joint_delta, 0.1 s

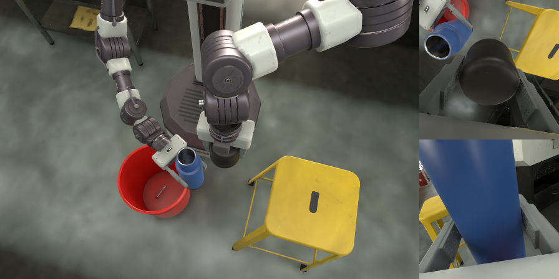R joints 21 12 -47 68 -18 22 -163, 539 116 710, 47 88 0, 88 -47 0, 73. L joints 119 30 -117 103 -74 20 162, 511 199 937, 1 2 -100, -4 100 2, 72. Torso joints 639. Camera 747 242 1604, -35 -12 -93, -28 96 -2

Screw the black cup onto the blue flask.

R500500500500500500500490 L507488492488513526531491
